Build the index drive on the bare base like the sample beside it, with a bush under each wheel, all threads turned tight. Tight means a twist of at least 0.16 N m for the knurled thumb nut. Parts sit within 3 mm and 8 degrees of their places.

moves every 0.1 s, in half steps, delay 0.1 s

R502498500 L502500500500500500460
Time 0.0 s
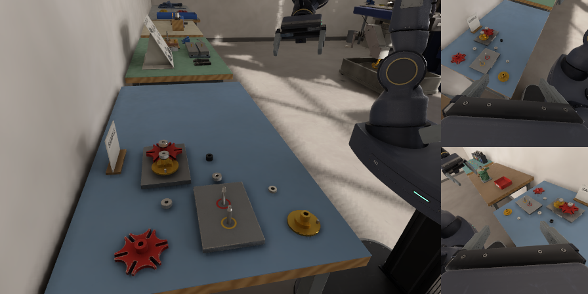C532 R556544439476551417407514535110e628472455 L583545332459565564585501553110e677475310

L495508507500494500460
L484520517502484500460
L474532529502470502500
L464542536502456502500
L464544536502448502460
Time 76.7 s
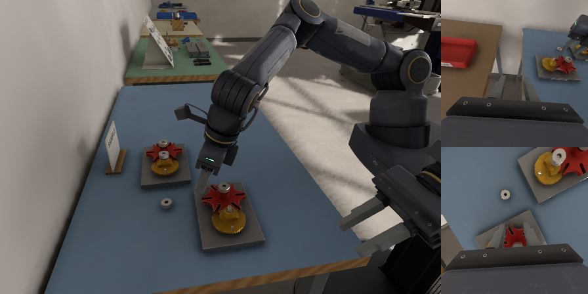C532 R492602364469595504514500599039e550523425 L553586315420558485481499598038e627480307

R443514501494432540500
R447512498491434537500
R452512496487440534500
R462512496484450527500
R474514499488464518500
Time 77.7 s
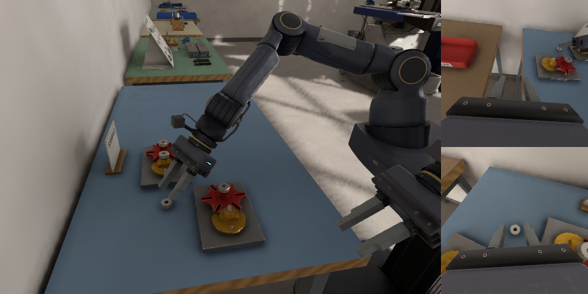C532 R472608364444571457439500579039e548532445 L553586315420558485481499598038e627480307

hold
R499516496
R495532493
R493538493
R493528495
R496516497
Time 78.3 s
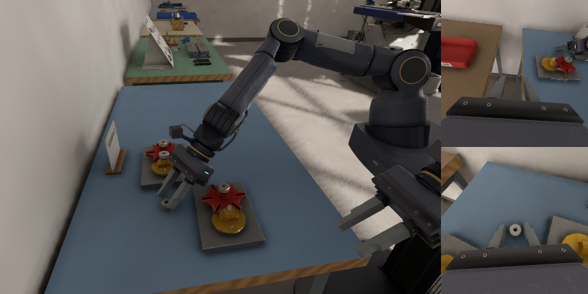C532 R471615362445572457439500579039e547536443 L553586315420558485481499598038e627480307

hold
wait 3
R504498501500500500461
hold
hold
hold
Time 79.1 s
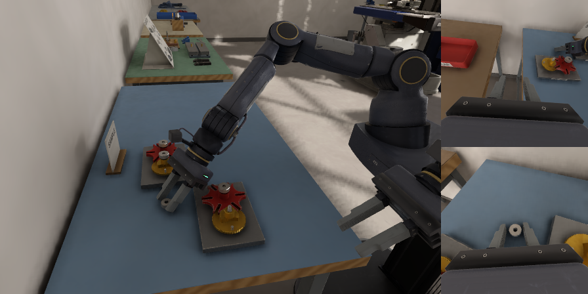C532 R471616362445572457439500579029e546538442 L553586315420558485481499598038e627480307

R502498500
hold
R502488500
R504470499
R520452492500494502500
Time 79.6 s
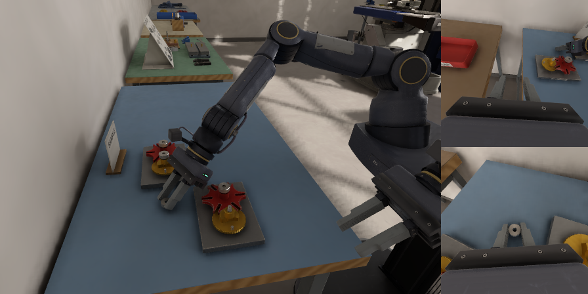C532 R471615362445572458439500579026e547538442 L553586315420558485481499598038e627480307

R544440482500488502500
R566440475500484500500
R582452465500480498500
R594462460500476500500
R596470460500474500500e512474513
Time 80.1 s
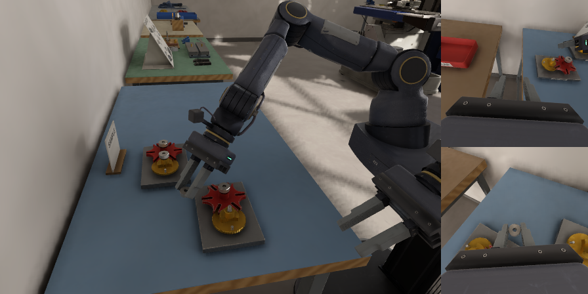C532 R486601356451571450429500570026e550526446 L553586315420558485481499598038e627480307

R591476463500476500500e508482510
R580482469500480500500
R562490474500484498500
R540502484500490500500
R522506490500494500500
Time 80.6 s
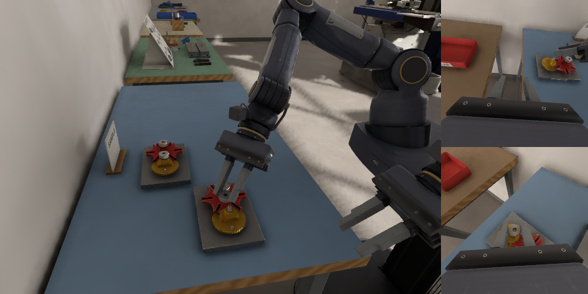C532 R506596347461572442417500556026e553520447 L553586315420558485481499598038e627480307

R511504496
hold
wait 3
R502500502
R500502502
R500506500
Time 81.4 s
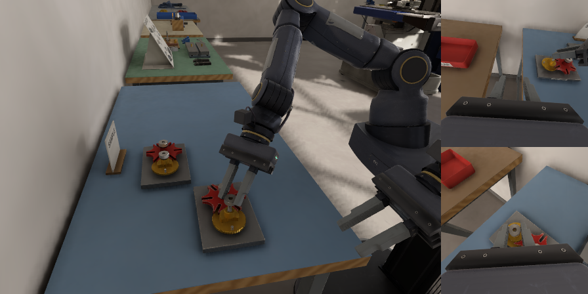C532 R508598346462572442416500554026e553520447 L553586315420558485481499598038e627480307

R502508500
R502508500
R502508500
R502508500
R502508500
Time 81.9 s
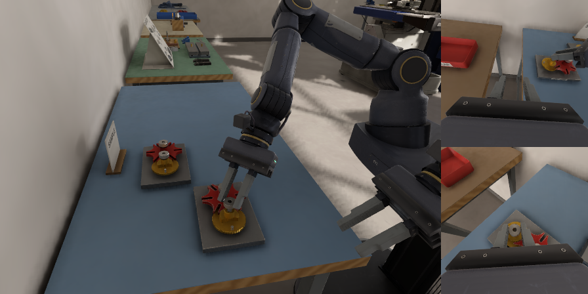C532 R508600346462572441416500554026e552521446 L553586315420558485481499598038e627480307

R502506500500506500500
R502504502500516500500
R502504502500526500500
R502504502500534498500
R502504502498538498500
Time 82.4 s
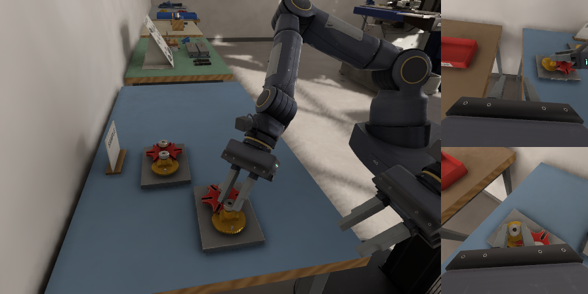C532 R508601346455571446422499563026e551522445 L553586315420558485481499598038e627480307

R502502502498540500500
R502502502500538500500
R502502502500538498500
R502502502500540498500
R501502504500540500500
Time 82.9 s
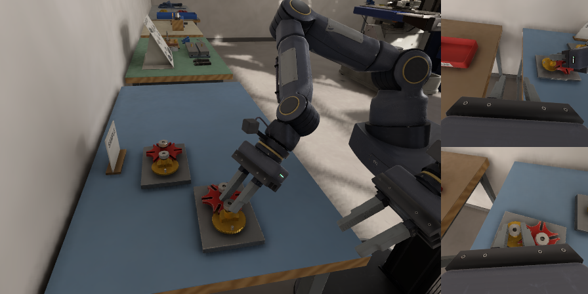C532 R508601347439571464449500586026e550525438 L553586315420558485481499598038e627480307

R501502504500540500500
R501502504500538498500
R501502504500540498500e497518455
R501502504498538500500
R504502503500528500500
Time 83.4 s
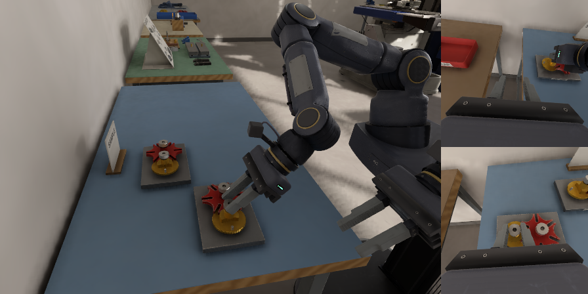C532 R507601347431571489484500599026e549527425 L553586315420558485481499598038e627480307

R504502503500514500500
hold
hold
R502498500500500500500
hold
hold
hold
R502498500500500500516
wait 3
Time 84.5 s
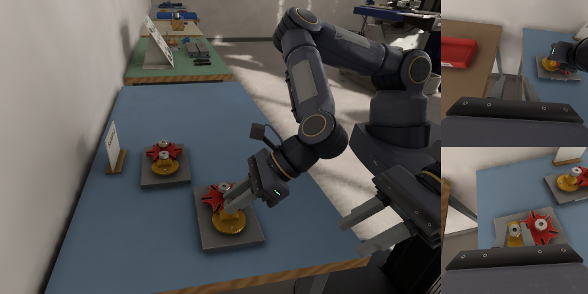C532 R507601348430571498497500600026e549528421 L553586315420558485481499598038e627480307

hold
hold
hold
R502500502499496494500
R504502501501490486500
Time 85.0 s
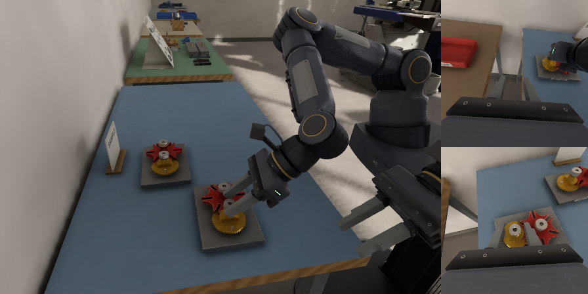C532 R507601347430571498497500600042e549528420 L553586315420558485481499598038e627480307

R502502500503472476500
R502500500504454468500
R502498500508444469500
R504498499509440473500
R504498499511438478500e493524533
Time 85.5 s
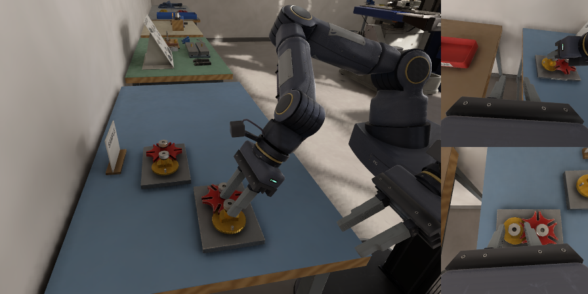C532 R508602347450585483467500594042e548528431 L553586315420558485481499598038e627480307

R504498501512438480500
R506500501515436485500
R506500499517432487500
R504502501518428489500e491538482
R504502501518422491500
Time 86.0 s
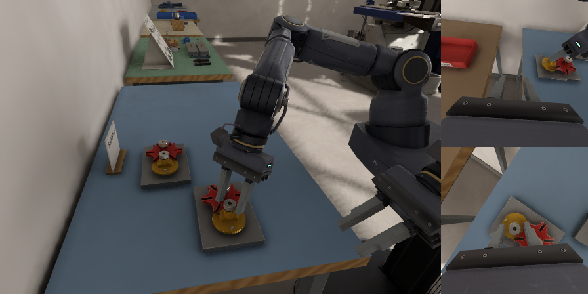C532 R509602347480594474420500560042e547534435 L553586315420558485481499598038e627480307

R505500503520418494500
R506498501521414498500
R504500503520408502500
R504502503518402504500
R502500502517398505500
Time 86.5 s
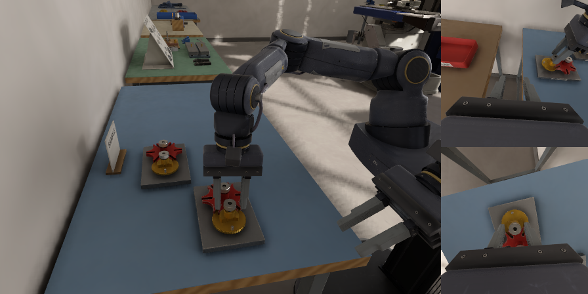C532 R509602347501599485401499487042e546540425 L553586315420558485481499598038e627480307

R502500502515398509500
R502500502510396510500
R499500504506396509500
R500498502503396507500
R502498502502394502500
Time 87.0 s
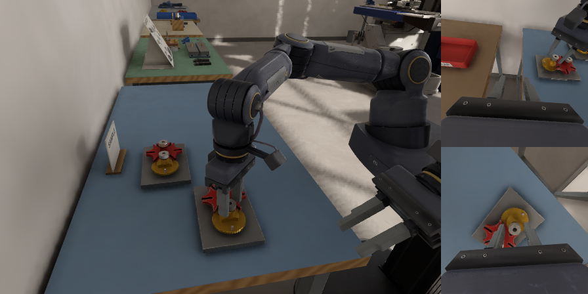C532 R509603348501600499454500411042e547541417 L553586315420558485481499598038e627480307

R502498500500394500500
R502500500500396500500
R502500500500406502500
R502498500500422502500
R502496502500450500500
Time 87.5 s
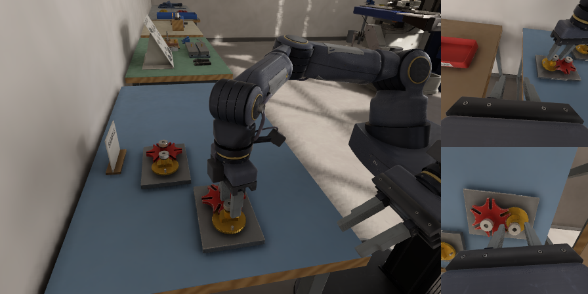C532 R509603348500600500545500411042e547542417 L553586315420558485481499598038e627480307

R502498502
R502500500500496500500
hold
hold
R502498500500504500477
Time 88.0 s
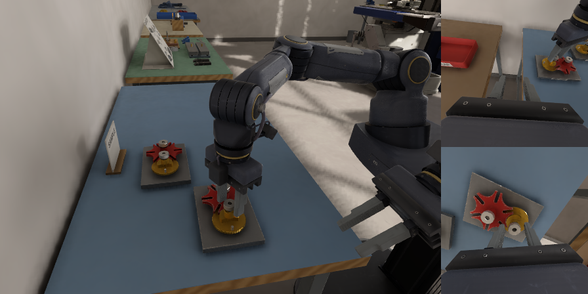C532 R509603348500600500564500424042e547542417 L553586315420558485481499598038e627480307

R500498500500508500500
R500498500500516500500
R502498500500526500500
R502498500500544500500
R504498501500564500500e500506500
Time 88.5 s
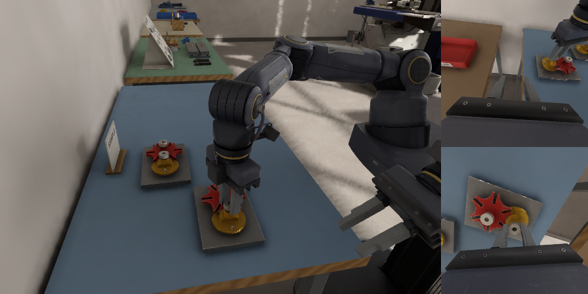C532 R509603348500600500555500416026e547542416 L553586315420558485481499598038e627480307

R504498501500586500500
R504498501500604500500
R504498499500612500504
R502498498500612500500
R502498498500616500500
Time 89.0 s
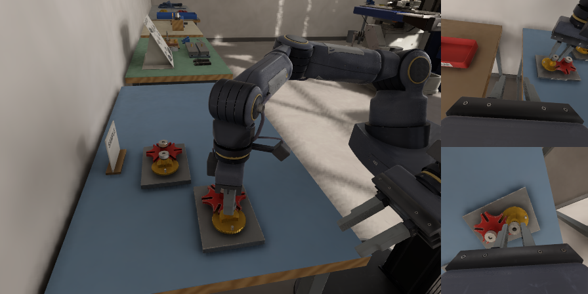C532 R509603348500600500476500403026e547541416 L553586315420558485481499598038e627480307

R502498498500616500500
R502498498500616502500
R502498498500616502500
R502498498498616500500
R502498498498614500500
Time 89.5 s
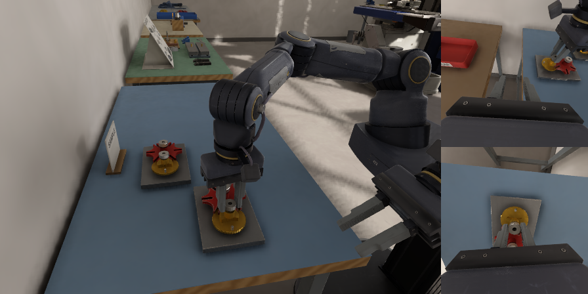C532 R509603348500600501403500475026e547539416 L553586315420558485481499598038e627480307

R502498498500614502500
R502498498500614502500e499502496
R502498498500612500500
R502498498498614500500
R500498498500614502500
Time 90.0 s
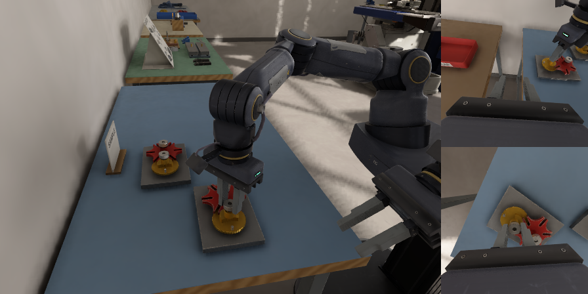C532 R509603348500600500439500580026e547538416 L553586315420558485481499598038e627480307

R500498498500612502500
R500498498500614502500
R500498498498614500500
R500498500498616500500
R500498500500616502500
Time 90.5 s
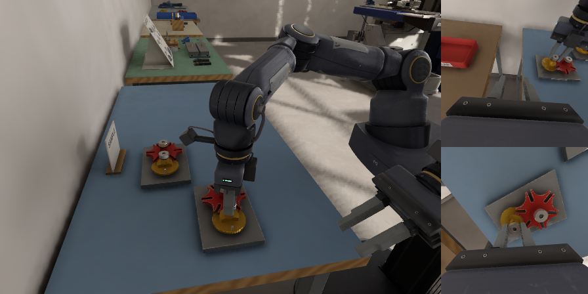C532 R509603348500600500530500596026e548536415 L553586315420558485481499598038e627480307

R502498500500614502500
R502498500500612500500
R502498500500616500500
R502498500500614500500
R502498500500596500500
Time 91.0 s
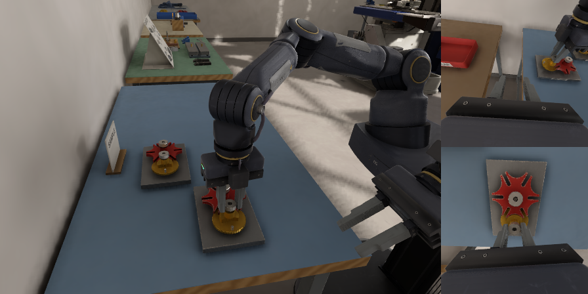C532 R509603348500600500598500520026e549533414 L553586315420558485481499598038e627480307

R502498500500574500500
R502498500500542500500
hold
hold
hold
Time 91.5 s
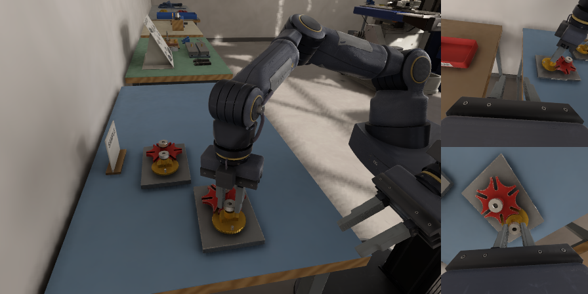C532 R509603348500600500594500465026e550531413 L553586315420558485481499598038e627480307

R502498500500498500510
R502498500500494500509
R502498500500484502500
R502498500500472502500
R502498502500454500500
R502500502500436500500
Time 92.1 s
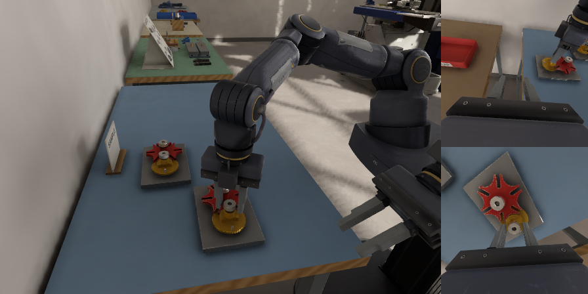C532 R509603347499600500597501476035e549531414 L553586315420558485481499598038e627480307

R502500502500412500500
R502498500500392500500
R502498500500384500500
R502498502500382500500
R502498502500380500500
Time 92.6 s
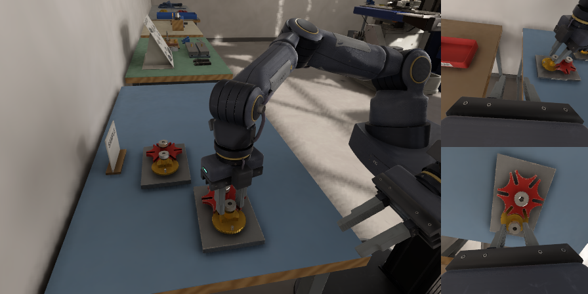C532 R509603347500600500583500556035e549533414 L553586315420558485481499598038e627480307

R502498500500382500500
R502498500500384502500
R502498500500382502500
R502498502500384500500
R502500502500382500500
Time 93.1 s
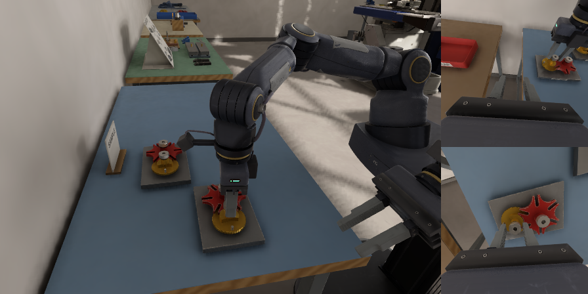C532 R509603347499600500486500599035e548536415 L553586315420558485481499598038e627480307

R500498502500382500500
R502498500500384500500
R502498498500382500500e500514502
R502500500500380502500
R502500502500384500500
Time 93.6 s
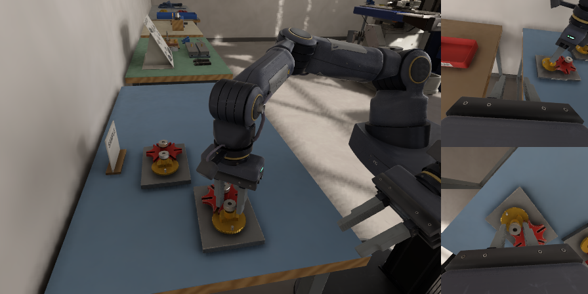C532 R509603347500600500405500532035e547538416 L553586315420558485481499598038e627480307

R502498502500384500500
R502498500500384500500
R502498500500382500500
R502498502500382500500
R502498502500382502500
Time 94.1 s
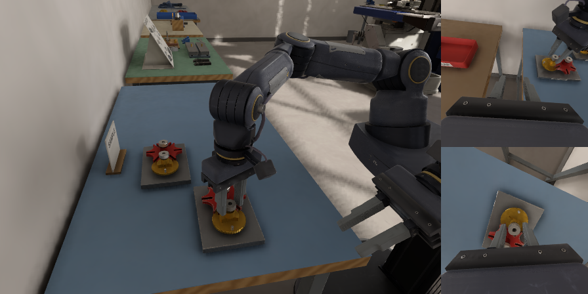C532 R509603347500600500428500430035e547540416 L553586315420558485481499598038e627480307

R502498500500382502500
R502498500500380500500
R502500500502380500500
R502500502500386500500
R502498500500402500500
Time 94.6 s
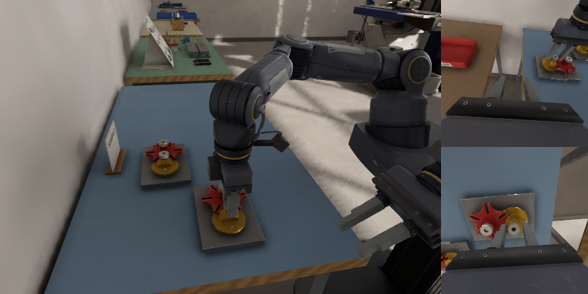C532 R509603347500600500530500405035e547542416 L553586315420558485481499598038e627480307

R502498502500426500500
R502498500500458500500
hold
hold
hold
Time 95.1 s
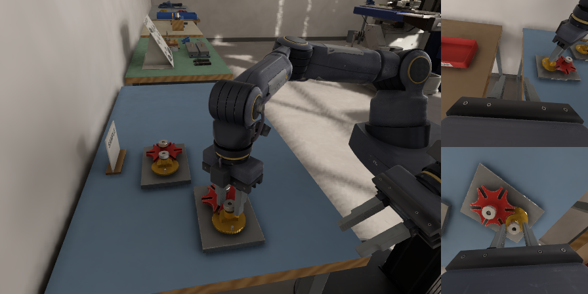C532 R509603347500600500577500436035e547542416 L553586315420558485481499598038e627480307

R502498502500502502484
R500498502500506502500
R500498502500516500500e499508496
R502498500500528500500
R502500500500546500500
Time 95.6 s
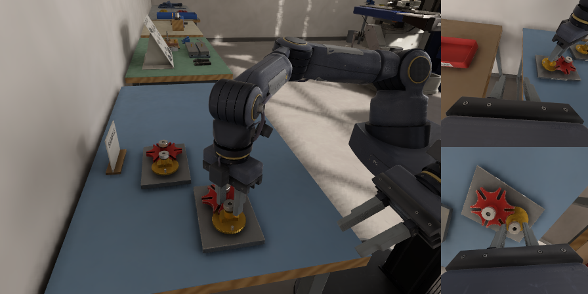C532 R509603347500600500571500430030e547543416 L553586315420558485481499598038e627480307

R502498500500564500500
R502498500500586500500
R502498500500606500500
R504498501500616500504
R504498501500616500500
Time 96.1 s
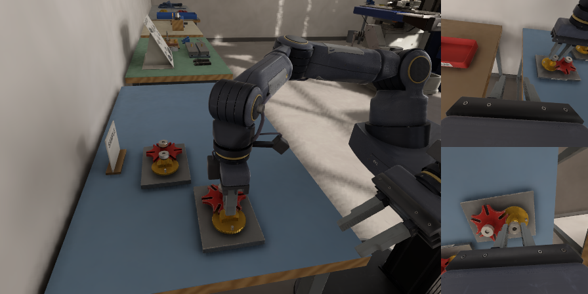C532 R509603348500600500502500400026e547542416 L553586315420558485481499598038e627480307

R502498498498618500500
R502498498498620500500
R502498498500620500500
R502498498498616500500e500502500
R503498496498618502500
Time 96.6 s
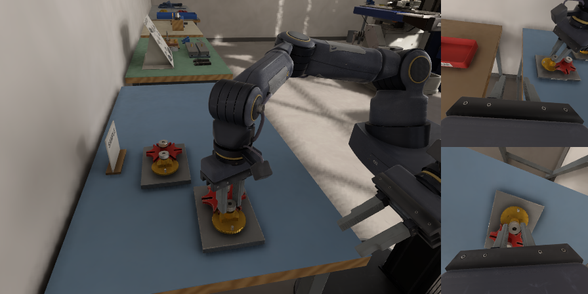C532 R509603348500600501411500454026e547540416 L553586315420558485481499598038e627480307

R501498496498618502500
R501498496498616502500
R501498496498618502500
R501498496498616502500
R498498498500618502500
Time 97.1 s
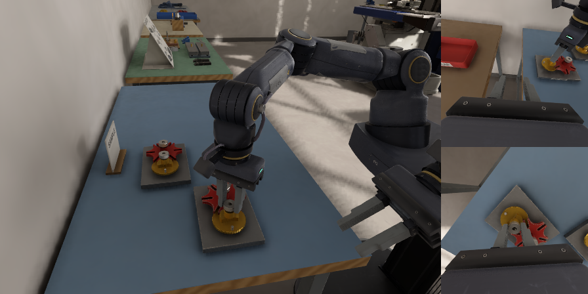C532 R509603348500600500419500558026e547538416 L553586315420558485481499598038e627480307

R498498498500618502500
R498498498498618502500
R498498498498618502500
R498498498500618502500
R498498500500618502500
